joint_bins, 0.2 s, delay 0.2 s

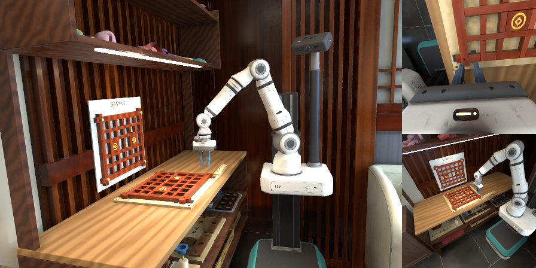R joints 70 16 120 1 44 -67, 211 -402 72, 1 0 -100, -5 -100 0, 22. Torso joints 401. Base. Camera 1615 -16 455, -95 -27 -15, -27 96 -5

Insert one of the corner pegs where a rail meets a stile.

142 123 144 128 117 114 50 128 128 128 128
